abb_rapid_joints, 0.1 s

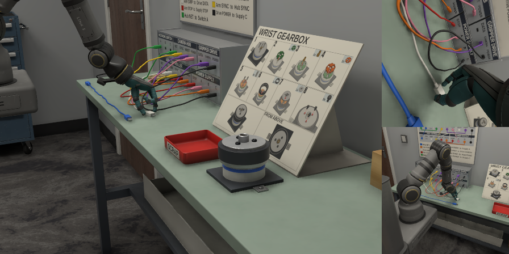R joints 35 40 22 123 16 -27 -60, 494 -108 817, 11 -36 -92, 98 21 4, 14, tips 13 20 105, 13 58 105, 6 36 62. Torso joints 567. Base. Camera 58 -1551 1224, 35 89 -30, 93 -38 -4
MoveAbsJ [34.6,40.3,21.8,123.3,16.2,-27.0,-59.7], vmax, fine, tool0;
g_MoveTo 14.2;
Set_thumb [12.9,20.3,104.9];
Set_index [13.1,58.3,105.2];
Set_middle [5.7,35.9,62.4];
Set_torso [567.1];
Set_base [0.0,0.0,0.0];

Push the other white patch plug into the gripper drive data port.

MoveAbsJ [34.6,41.6,21.7,122.9,15.6,-28.0,-59.5], vmax, fine, tool0;
g_MoveTo 14.6;
Set_thumb [12.9,20.1,104.4];
Set_index [13.1,58.2,105.2];
Set_middle [5.7,36.2,62.0];
Set_base [0.1,0.0,0.0];
